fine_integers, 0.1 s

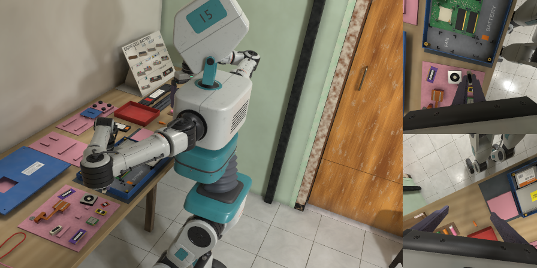R 304 -355 174, 0 0 -100, 55 83 0, 128. L 326 271 80, 0 0 -100, -93 -37 0, 13. Base. Camera -409 1313 1094, 29 -81 -51, -91 -40 12
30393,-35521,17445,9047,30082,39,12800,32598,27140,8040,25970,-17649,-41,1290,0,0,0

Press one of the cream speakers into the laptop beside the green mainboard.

30400,-35498,17464,9048,30079,56,12800,32250,22180,7945,23887,-20227,53,38,11,-12,-2
